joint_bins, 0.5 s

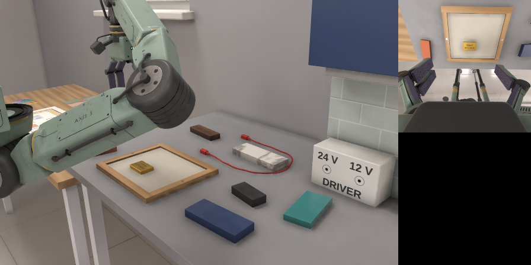R joints 55 110 -49 114 -51 115 -104, 543 45 209, 0 0 -100, 0 -100 0, 120. Torso joints 569. Base. Camera 85 -786 442, 59 73 -34, 77 -64 -4

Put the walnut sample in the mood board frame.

128 128 128 128 128 128 128 255 128 131 138 128
